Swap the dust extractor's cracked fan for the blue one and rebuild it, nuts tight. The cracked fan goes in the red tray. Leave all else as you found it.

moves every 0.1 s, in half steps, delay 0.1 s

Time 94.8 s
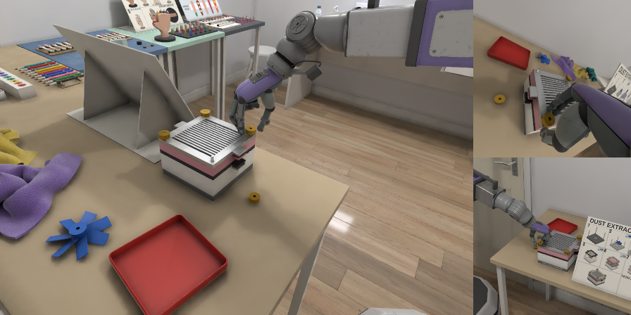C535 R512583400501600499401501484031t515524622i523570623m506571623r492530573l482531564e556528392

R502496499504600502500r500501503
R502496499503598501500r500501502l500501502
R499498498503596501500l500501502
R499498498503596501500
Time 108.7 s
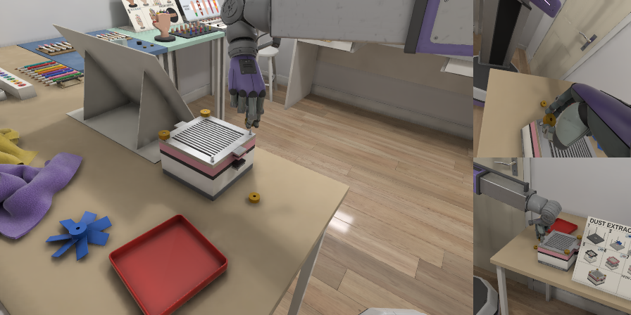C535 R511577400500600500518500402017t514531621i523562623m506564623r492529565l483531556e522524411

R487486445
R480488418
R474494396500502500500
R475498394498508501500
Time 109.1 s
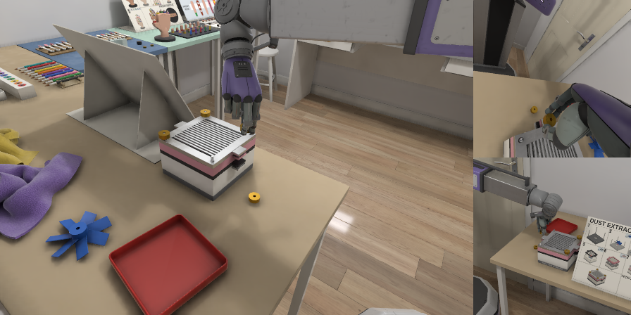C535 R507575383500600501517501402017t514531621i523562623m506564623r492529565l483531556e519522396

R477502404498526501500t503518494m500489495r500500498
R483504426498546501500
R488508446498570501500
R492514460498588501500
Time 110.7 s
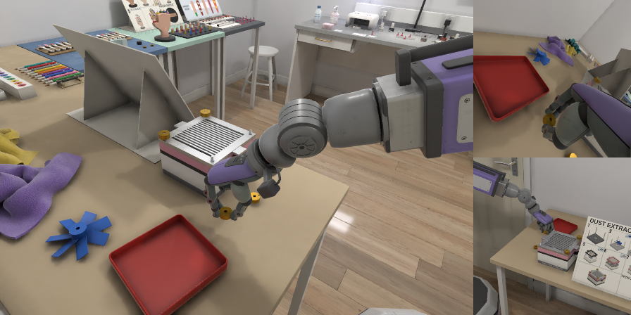C535 R498603349501600499411501546017t515531621i523562623m506563622r492529564l483531556e548541337

R501534497501516502500
R503518501500506500500
hold
R501500502
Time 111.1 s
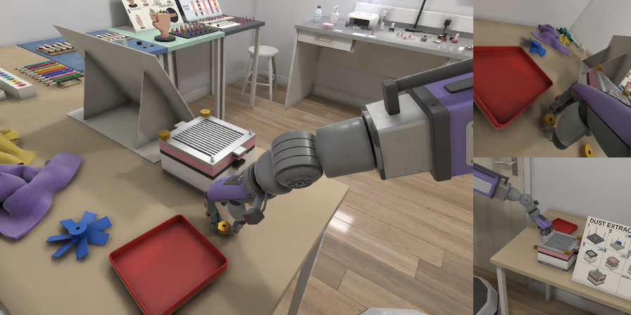C535 R498609348500600500417500556017t515531621i523562623m506563622r492529564l483531556e546548333

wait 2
Rt501516494i499493498m500490496
Rt500507498i500497499m500496498r500500499
Rt500499500i500501500m500501500r500500501l501500500
Rr499500500l499500500
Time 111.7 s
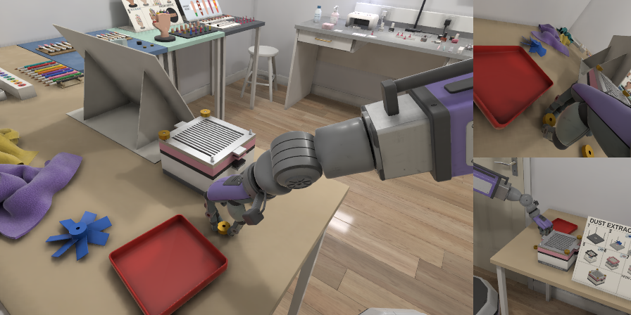C535 R498609348500600500417500556018t515530621i524562622m506564622r492529564l483531556e545549333

Ri500501500r500500499l499500500
Rt500499500i500501500m500501500r500500499l500500501
Rt500498500i500502500m500502500l501500500
Rt500494500i500506500m500506500r500500502l501500502
Rt500493500i500508500m500507500r500501507l500500508
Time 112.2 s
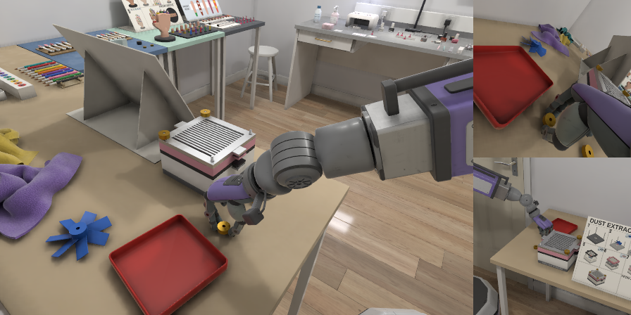C535 R498609348500600500417500556022t515528622i524564623m506566623r492529564l483531556e545549333

Rt500495500i500507500m500506500r500501506l500500506
Rl500501509
Rr499501503l500501505
Rt501500500i500501500r499501503l499501505
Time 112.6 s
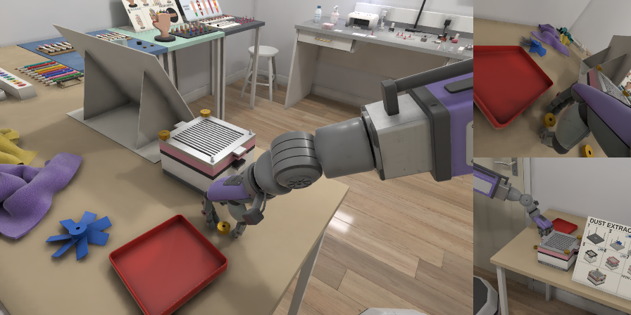C535 R498609348500600500417500556036t514522622i524572623m506573623r492530571l483531563e545549333

Rr499501503
Rr500501503
R501490502r500501503l501501502
R501478502500502500500l501501502
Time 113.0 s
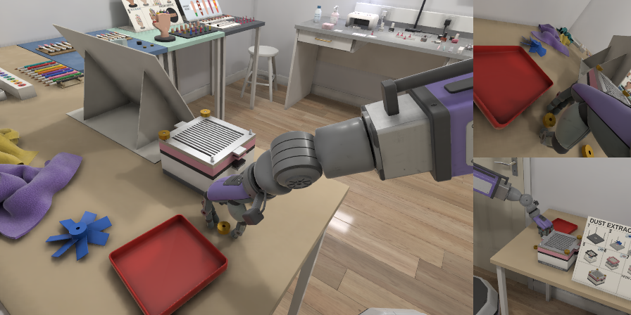C535 R498609348500600500417500556037t515522622i524573623m506573623r491531576l481532568e545548333

R495454508500508500500r500500502l501500503
R489430516500514500500l500500502
R484408524500524500500
R478396530500532500500
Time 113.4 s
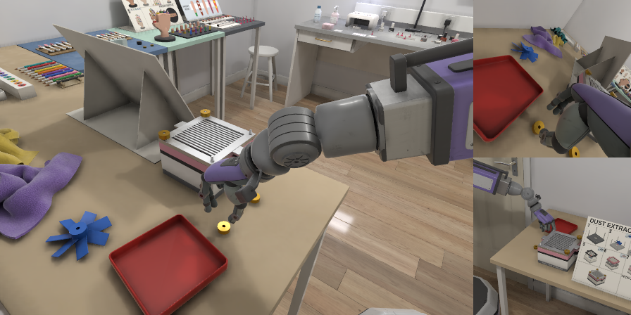C535 R496598350500600500421501562037t515522622i524573623m506573623r491531578l482532570e544541333

R468398540500542500500
R463412551502550499500
R451434565503566501500
R439458577503582501500
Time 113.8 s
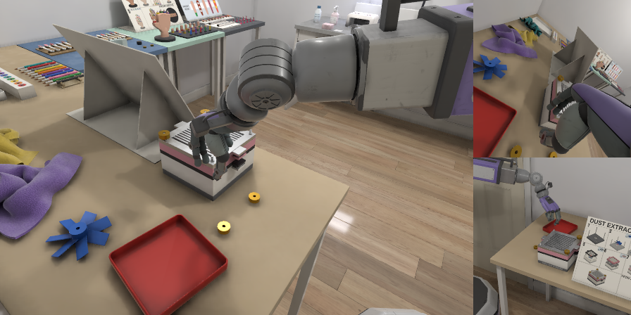C535 R489578360500600499446501584037t515522622i524573623m506573623r491531578l482532570e534525334

R429478588500592500500
R426486594502598499500
R426490594502598499500
R429490590502596499500
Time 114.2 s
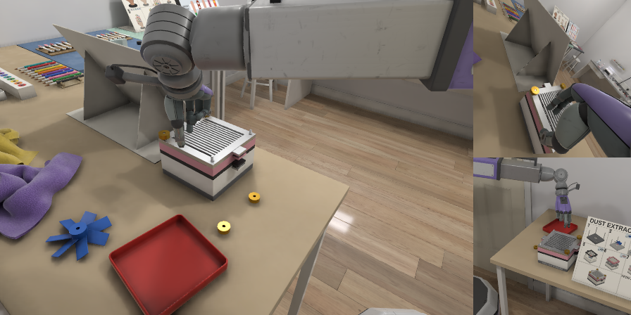C535 R474574378500600499510501599037t515522622i524573623m506573623r491531578l482532570e505520343

R441496576502578499500
R459504556502556499500
R478508532502532499500
R494510513500512500500
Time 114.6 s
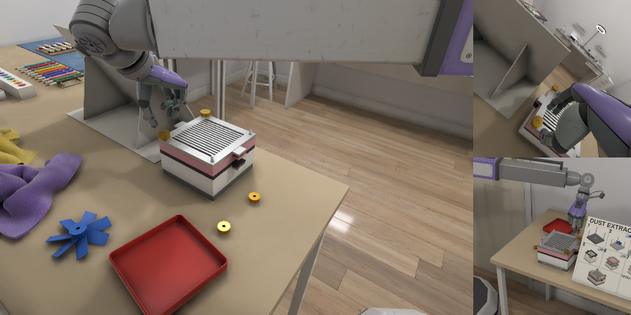C535 R463574392500600500558500581037t515522622i524573623m506573623r491531578l482532570e476521360

hold
hold
hold
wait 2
R503498501
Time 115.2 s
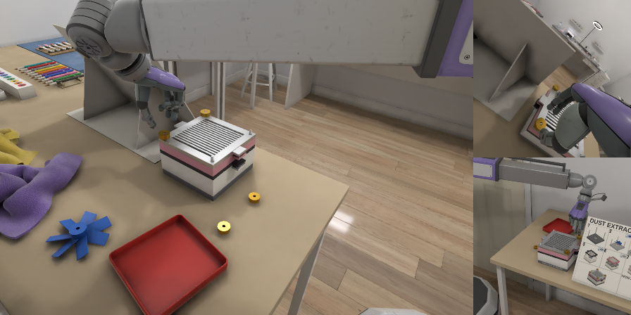C535 R462575393500600500560500580037t515522622i524573623m506573623r491531578l482532570e473522362

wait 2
R503508501
R503520501
R503532501
R503538501
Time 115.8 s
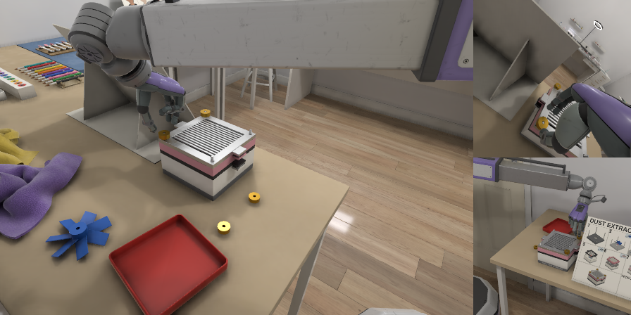C535 R462578393500600500560500580037t515522622i524573623m506573623r491531578l482532570e473524362

R503528501
R503514501
R503504501
hold
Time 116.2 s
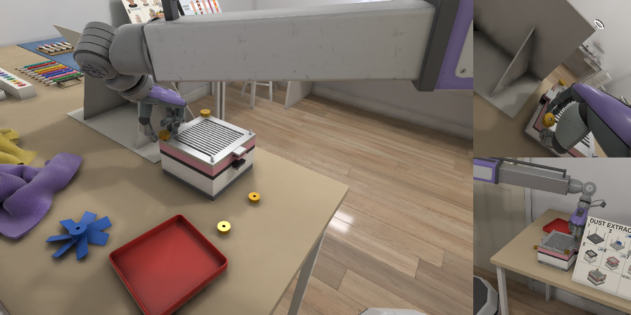C535 R462584393500600500560500580037t515522622i524573623m506573623r491531578l482532570e473530362

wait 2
Rt500503500i500498500m500497500
Rt500504500i500497500m500496500
Rt500504500m500496500
Rt500504500i500497500m500496500
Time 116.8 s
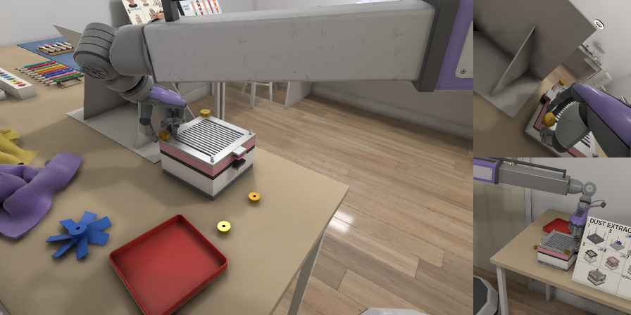C535 R462584393500600500560500580031t515525622i524571623m506570623r491531578l482532570e473530362

Ri500497500m500496500
Rt500503500m500496500
Rt500503500i500497500m500496500
Rt500503500m500496500
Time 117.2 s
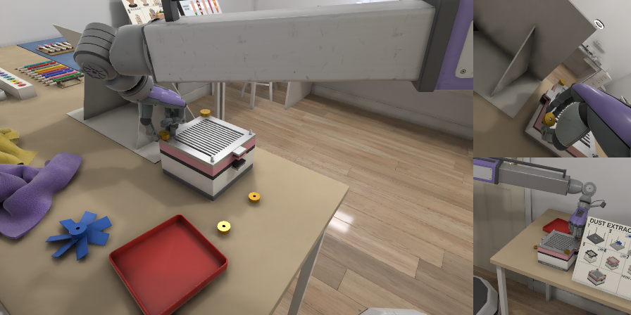C535 R462584393500600500560500580024t515528622i524568623m506566623r491531578l482532570e473530362

Rt500499500i500497500m500496500
Ri500497500m500501500
Ri500497500m500501500
R503498501i500497500
Ri500497500
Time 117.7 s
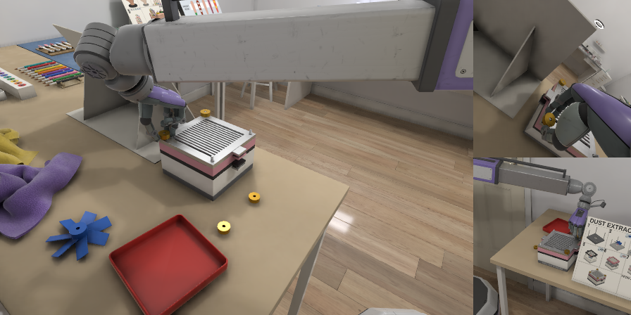C535 R462584393500600500560500580022t515527622i524564623m506565623r491531578l482532570e473530362

Rt500506499i499499500m500497499r500500499
Rt501516495i499494498m500492497r500499496l501500497
Rt501516495l502499496
Rt501517494i499492497m500491496r500499496
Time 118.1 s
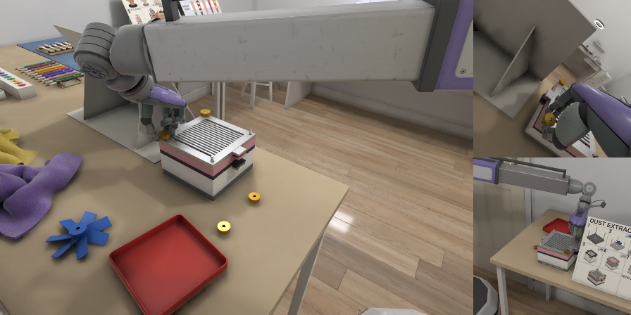C535 R462584393500600500560500580018t516530621i524563623m506563622r492531576l482532568e473530362

Rt501518494i499491498r500499496l502500496
R503496501500492500500m499490497r500499496l501499496
R504496500500478500500t501519493i498491498m499490496r500499496l501499496
R504498500500466500500r500499496l501499496
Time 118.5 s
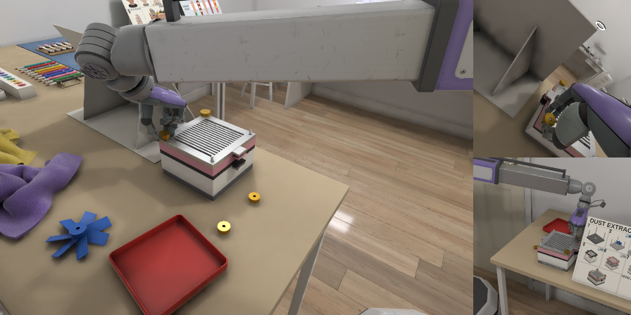C535 R462584393500600500554500584018t516530621i524563623m506563623r492530572l483531563e475530361

R505498501501462502500t501521492i498489497m500489495r500499496l501500496
R505498501501462502500t501524490i498488496m500488495r500499496
R507498500500462500500t502526489i498487496r500499496l500500498
R505498501500462500500t501526489r500500496l500500498
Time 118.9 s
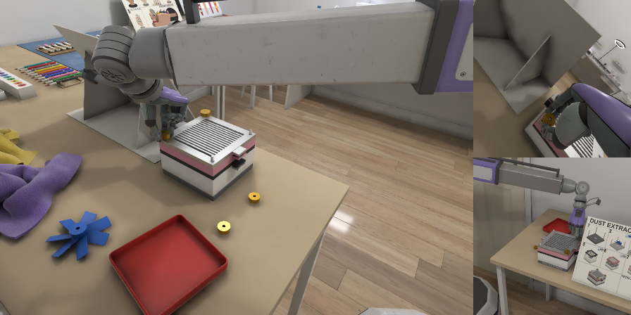C535 R463584393500600500532500595017t516530621i523563622m507562622r492529568l484530559e480530359

R505496501500462500500r500500496
R505498501500462500500l500501499
R505498501501462502500
R505498501501462502500
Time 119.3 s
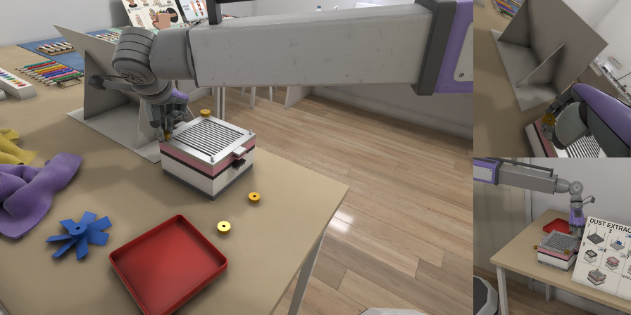C535 R463584393500600500505500600017t517530621i523563622m507563622r492528565l483531556e488530358

R505498501500462500500t500525489m499487494r500501498
R507498503500462500500
R505498504500462500500
R505496504500470500500
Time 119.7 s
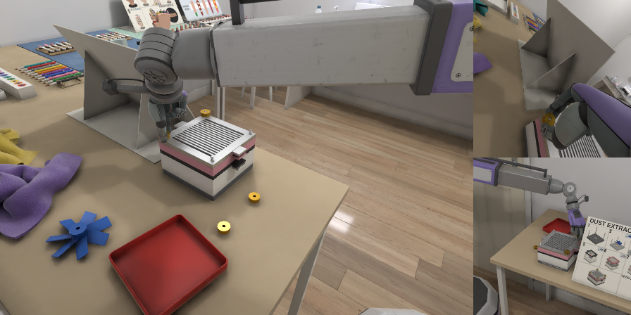C535 R463584393500600500477500597017t517530621i523563623m507562622r492529564l483531556e496530359

hold
hold
hold
R504498502498462501500
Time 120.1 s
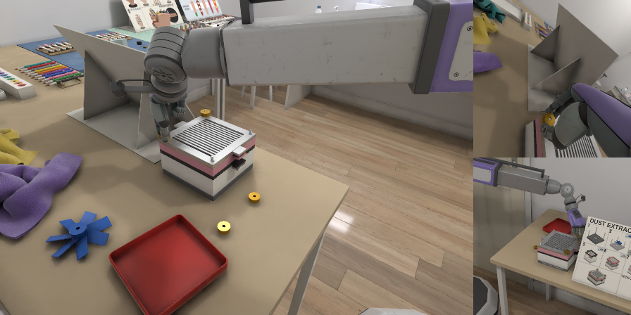C535 R463584393501600500468500595017t517530621i523563623m507562622r492529564l483531556e499529360

R504498502498424501500t499525489i499487496m499488495
R505498501500410500500
R504498502501408502500
R504498502499406503500
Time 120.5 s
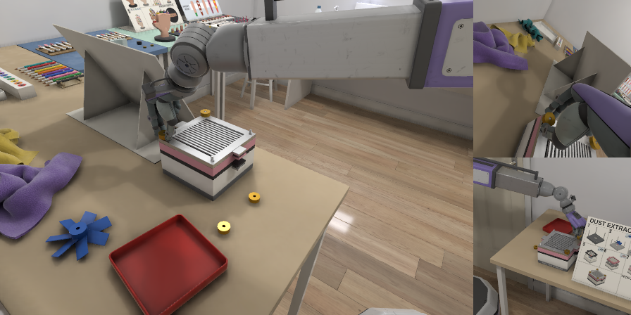C535 R463584393501600500426501567017t516531621i525563622m507563623r492529564l483531556e507529366

R504498502498406501500
R502498503498406501500i497488497m498486494
R502498503498408501500
R502498503498408501500
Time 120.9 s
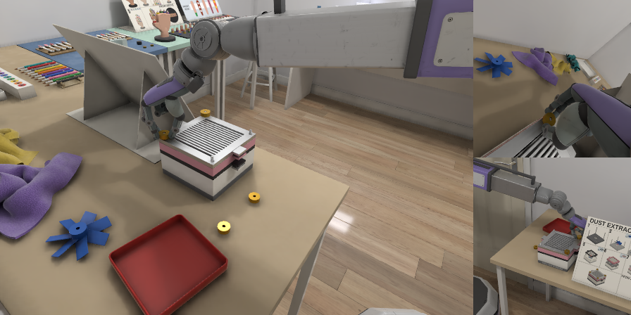C535 R463584392501600501400501505017t515531621i524562622m506563623r492529564l483531556e512529381

R500496504497412502500
R500496504497444502500
R499498503498480501500
hold
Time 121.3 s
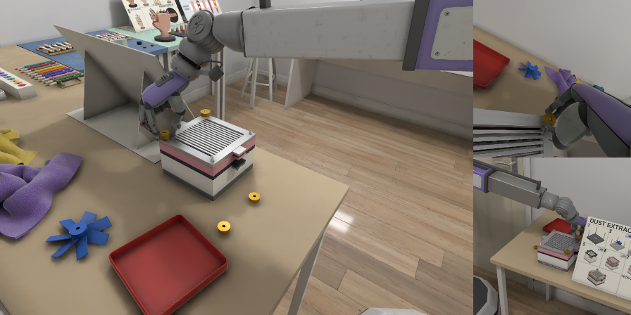C535 R463584393500600500410500457017t516531621i524563623m505563622r492529564l483531556e508530395

hold
R499496503500504500500t500519493i499491498m500490496
R501494502500514500500t500507498i500497499m500497499
R501496502500548500500t500499500i500501500m500501500r500500501
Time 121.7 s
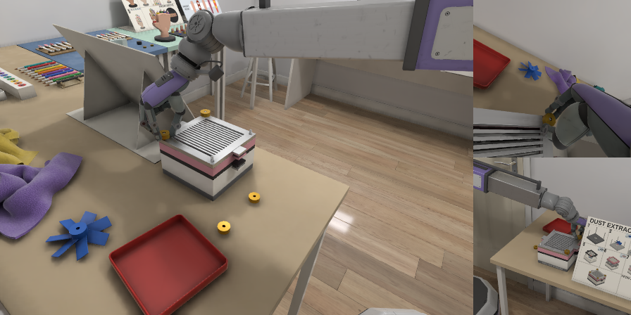C535 R463584392500600500409500459017t516531621i524562623m505563623r492529564l483531556e508530395

R502496503500582500500r500500501
R503496501500598500500i499501500m500501500r500500499
R503496501500602500500t500499500i499501500r500500499
R502496499503602501500t500497500i499502500m500503500
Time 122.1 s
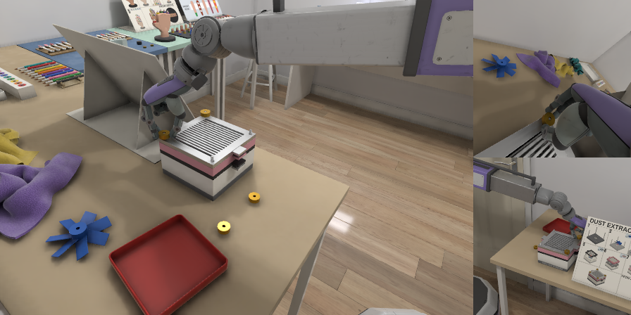C535 R463584393501600499401501515021t515529621i524565623m505564623r492529565l483531556e512529384

R500498500503604501500t500495500i500505500m500505500r500500503l500499504
R500498500503602501500i500505500m501505500r499501505l499500505
R500496500503602501500r499501506l500499508
R502496499503604498500i500501500m501502500l500501508
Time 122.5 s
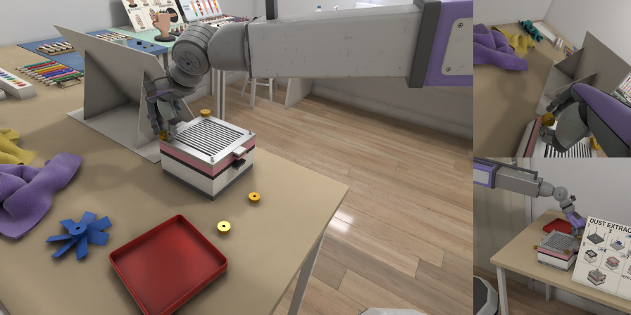C535 R463584393499600498446501584031t515524621i523570623m506570623r492530569l482531561e505529364

R502498499503604498500r500501503l500501504
R501498502503604498500r500501503l500501503
R501498502501602497500r500501503l500501502
R503500501501604497500r500501503l500501502
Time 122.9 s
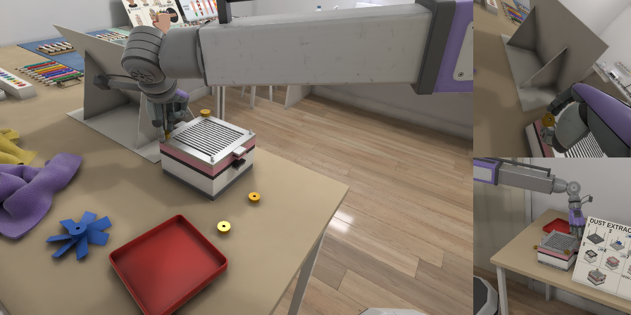C535 R462584393499600500508500600032t515524621i524571623m506571623r492531574l482531566e491529359

R503500501501598497500r500501503l500501502
R503498501501562497500l500501502
Rr500500502l500500504
R503498501499504498500l500500503
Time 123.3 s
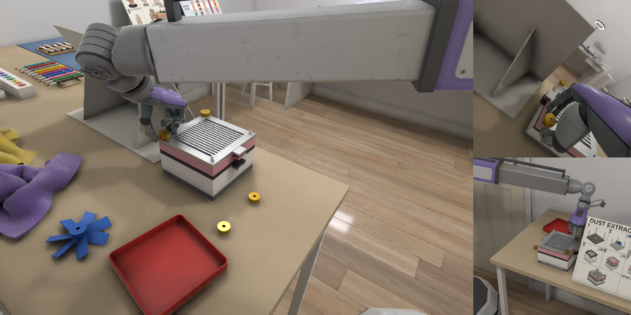C535 R462584393499600501560500580032t515524621i524571623m506571623r492532577l482532568e474530361

hold
hold
Rt500501501i500498500m500498500
Rt500504501i500495500m500495500
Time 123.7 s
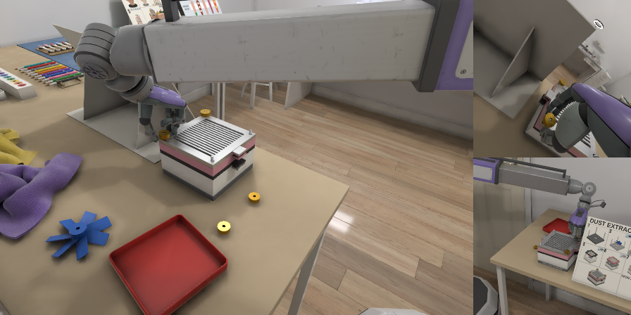C535 R462584393500600500560500580032t515524621i524570623m506571623r492532578l482532570e473530362

Ri500495500
Rt500505500i500495500m500495500
Rt500505500i500495500m500495500
Rt500505500i500494499m500495500
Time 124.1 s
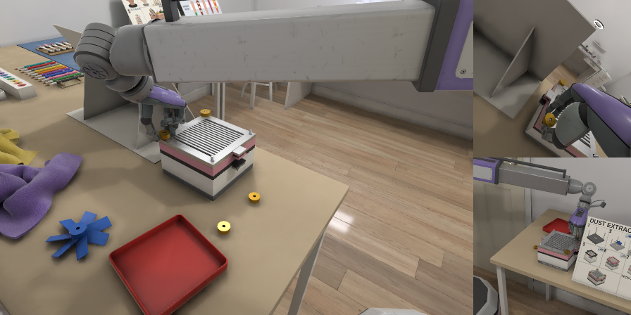C535 R462584393500600500560500580022t515528622i524565623m506565623r492532578l482532570e473530362

Rt499500500i500495499m501500500
Rt500505498i500498500m500498499
Rt501514495i499495499m500494497r500499497l501500498
Rt502522492i498491498m499490496r500499496l502499496
R503496501500494500500t502522491i498489497m499489495r500499496
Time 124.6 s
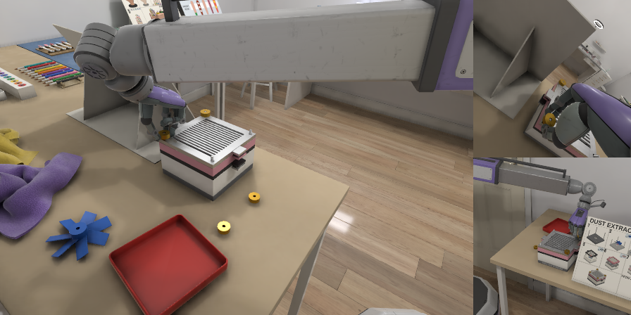C535 R462584393500600500560500580017t516530622i524562623m506564623r492531576l482532568e473530362

R504496500500458500500t502522492m499488496r500499496l502499496
R504496500498420501500r500499496l501499496
R504496500498400501500m500489496r500499496l501499496
R503498501500396500500r500499496l501499496
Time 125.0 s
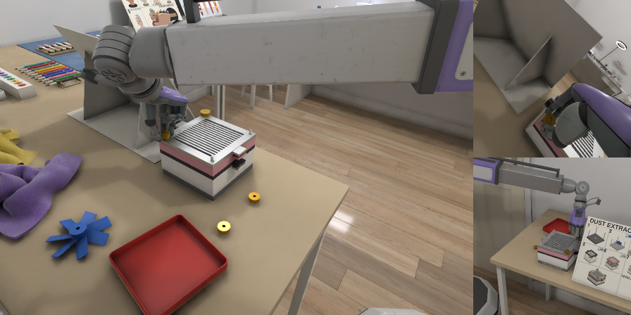C535 R462584393500600499526501597016t517531622i524562623m506563623r492530573l483530564e481530359

R504498500501394502500t500521491r500499496l501500497
R504498500501396502500
R505498501499398503500r500499496l500500498
R504498502499396503500
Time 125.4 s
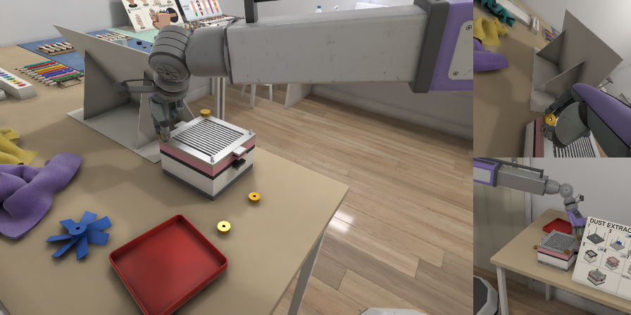C535 R462584392501600500452501587016t517531622i524562623m506563623r492529569l484530560e500529361

R504498502499394503500t499521492r500499496l500501498
R504498502499396503500
R504498502498396501500
R502498503498396501500r499501498
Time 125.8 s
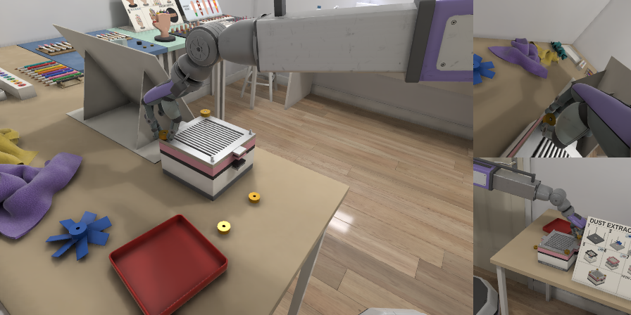C535 R462584392501600501405501530016t517531622i524562623m506563623r492528566l483531557e512529375

R502498503497394502500
R502496503497402502500
R502496503497438502500
hold
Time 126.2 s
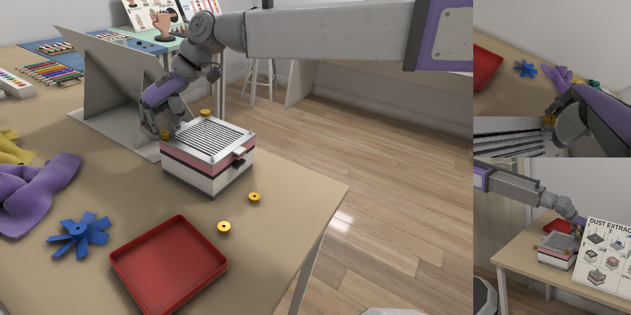C535 R463584392500600501408501461017t517531622i524562623m506563623r492529565l483531557e509529392

R502496503498496501500
Rt498521492r500500498
hold
Rt498516495i499492498m500492497
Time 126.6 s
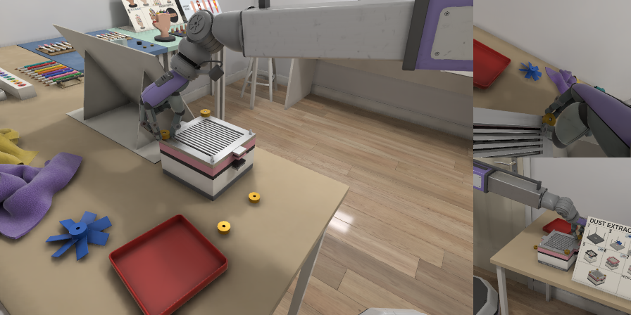C535 R463584392500600500410500457017t517531622i524562623m506563623r492529565l483531557e508530395

R501496502500504500500t499505498i500497499m500497499r500500499
R501494502500514500500t501500500i500501500m500501500r500500501
R502496503500548500500t500499500
R502496503500582500500i499501500m500501500
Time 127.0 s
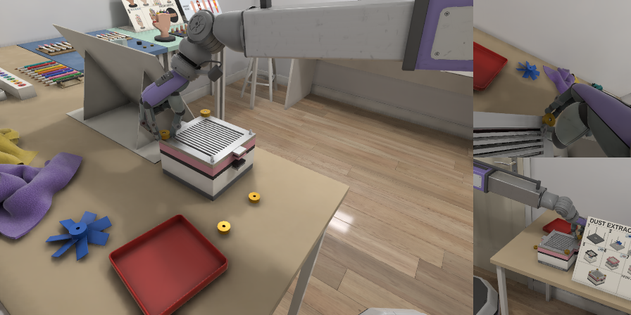C535 R462584393500600500407500464020t517529622i524563623m506564623r492529565l483531557e508529394

R504496500500598500500t500500499i499501500r500500499
R502496499502602499500t500497500i499502500m500503500
R502496499503602501500t500495500i500505500m500506500r500500503l500500502
R502496499503602501500t499496500i500506500r499501505l499500505
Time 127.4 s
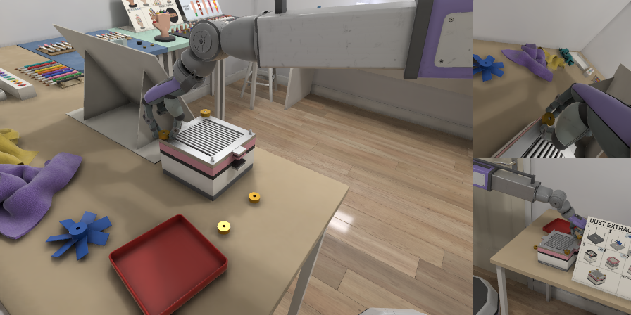C535 R463584393501600499406501534024t517527622i524566623m506566623r492528566l483531557e512529379

R502498499503602501500i500504500r499501505l500499507
R500498500503604501500l500501508
R500496500503604498500t499500500r500501503l500501505
R500496500503604498500r500501503l500501505
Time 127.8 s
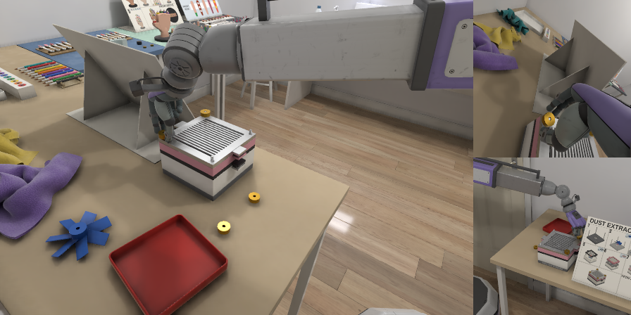C535 R463584393499600499454501589032t516524622i524571623m506571623r492530572l482531564e505529364

R501498502502604499500r500501503l500502504
R501500502501604497500r500501503l500501502
R502500499501604497500r500501503l500501502
R502498499501598497500l500500502
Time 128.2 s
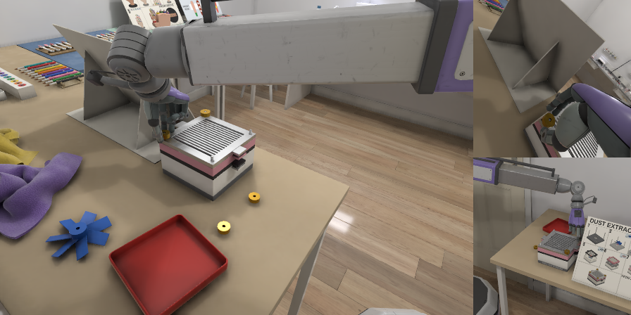C535 R462584393499600500537501593032t515524622i524571623m506571623r492531577l482532568e481530359

R503498501501560497500l500500503
R503498501500524496500
hold
hold
